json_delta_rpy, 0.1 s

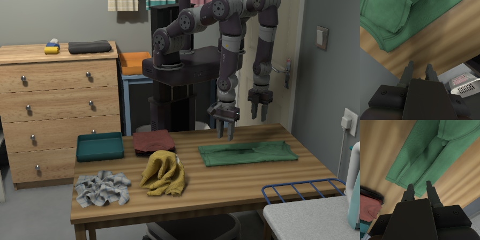R 355 -143 99, -1 1 -100, 97 26 -1, 34. L 314 108 101, 0 1 -100, -97 -23 0, 34. Base. Camera 1400 -1242 792, -71 59 -38, 64 77 -1

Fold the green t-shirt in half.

{"right": {"position": {"x": 1.0, "y": -10.3, "z": -0.4}, "rotation": {"roll": 0.1, "pitch": 0.0, "yaw": 3.5}}, "left": {"position": {"x": -3.8, "y": -14.3, "z": 0.4}, "rotation": {"roll": 0.1, "pitch": 0.0, "yaw": 3.5}}}
